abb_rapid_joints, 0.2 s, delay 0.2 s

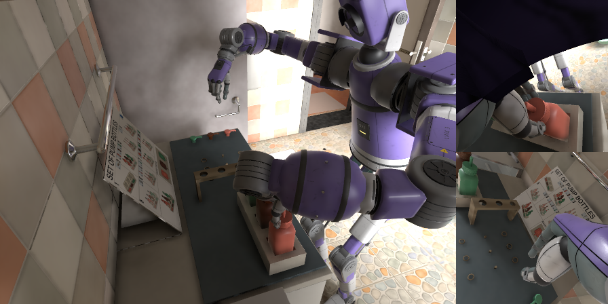R joints 133 99 -93 120 102 -68 -12, 394 -361 1066, 0 0 -100, 84 54 0, 10, tips 15 29 124, 15 65 125, 6 43 74, -10 40 65. L joints 108 40 -80 79 119 -106 -106, 465 177 987, 0 0 -100, 88 48 0, 39, tips 15 -19 124, 25 -73 125, 6 -73 125, -10 -42 56. Torso joints 434. Base. Camera 744 548 1497, -30 -76 -57, -92 40 -5
T_ROB_R: MoveAbsJ [133.3,99.2,-93.2,120.1,102.0,-67.5,-12.0], vmax, fine, tool0;
T_ROB_R: g_MoveTo 9.9;
T_ROB_R: Set_thumb [14.9,29.1,124.2];
T_ROB_R: Set_index [15.3,64.9,125.1];
T_ROB_R: Set_middle [6.2,43.2,74.2];
T_ROB_R: Set_ring [-9.8,40.5,65.5];
T_ROB_L: MoveAbsJ [107.8,39.8,-80.3,78.9,118.6,-106.3,-106.4], vmax, fine, tool0;
T_ROB_L: g_MoveTo 39.2;
T_ROB_L: Set_thumb [15.4,-18.6,124.3];
T_ROB_L: Set_index [24.7,-72.7,125.5];
T_ROB_L: Set_middle [6.1,-72.9,125.1];
T_ROB_L: Set_ring [-9.9,-41.8,56.0];
Set_torso [434.4];
Set_base [0.0,0.0,0.0];

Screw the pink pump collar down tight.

T_ROB_R: MoveAbsJ [133.4,99.2,-93.0,120.0,102.2,-67.7,-12.1], vmax, fine, tool0;
T_ROB_R: g_MoveTo 10.0;
T_ROB_R: Set_thumb [15.0,29.2,124.2];
T_ROB_R: Set_index [15.2,64.6,125.0];
T_ROB_R: Set_middle [6.5,43.4,73.8];
T_ROB_R: Set_ring [-9.8,40.7,65.8];
T_ROB_L: MoveAbsJ [105.4,53.6,-78.1,93.0,118.8,-81.3,-71.1], vmax, fine, tool0;
T_ROB_L: g_MoveTo 50.3;
T_ROB_L: Set_thumb [15.4,-14.4,124.3];
T_ROB_L: Set_index [24.5,-80.2,125.5];
T_ROB_L: Set_middle [6.1,-80.5,125.2];
T_ROB_L: Set_ring [-9.9,-40.8,60.0];
Set_torso [433.2];
Set_base [-0.1,-0.1,0.0];
